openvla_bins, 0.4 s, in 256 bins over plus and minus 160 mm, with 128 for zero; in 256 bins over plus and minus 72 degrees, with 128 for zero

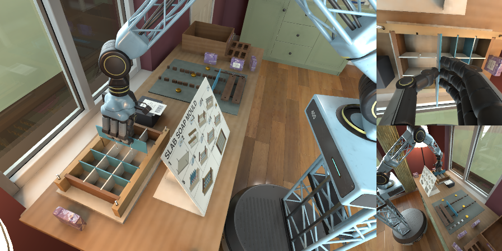R -226 32 747, -11 76 64, -36 57 -74, 0, tips 0 -12 175, 30 9 178, 0 9 177, -30 9 178. Base. Camera 726, 6 -69 -72

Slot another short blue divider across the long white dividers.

128 132 131 128 129 127 0 128 128 128 128 128 128 128 128 128 128 128 128 128 128 128
